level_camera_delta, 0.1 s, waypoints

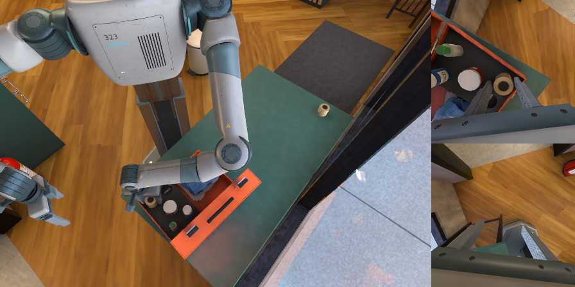R -561 920 255, 0 100 0, -46 0 89, 100. L -275 1037 322, 1 100 1, -100 1 4, 60. Base. Camera 1103, -1 87 49, 100 1 0

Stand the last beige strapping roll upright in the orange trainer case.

R500500500500501499500 L510460510499500501500 B500500500
